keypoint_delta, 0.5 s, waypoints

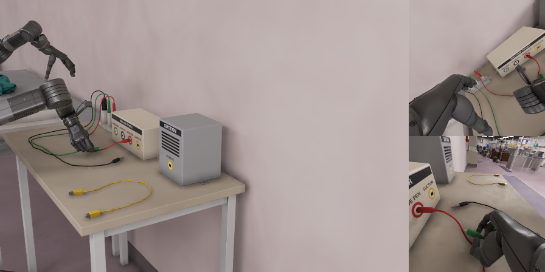R -461 689 1902, 49 86 12, 23 0 -97, 3, tips 18 35 106, 18 60 107, 6 44 63, -10 42 56, -22 42 51. L -637 394 2080, 0 100 0, -83 0 -55, 96, tips 15 12 123, 21 -106 124, 4 -106 125, -13 -107 122, -28 -104 102. Base. Camera 702, 1 31 95, 100 -2 0

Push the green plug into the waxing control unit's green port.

R491450545492501512495501523t501505498i501495498m500501499r500502499l501499501 L500500499 B500500500
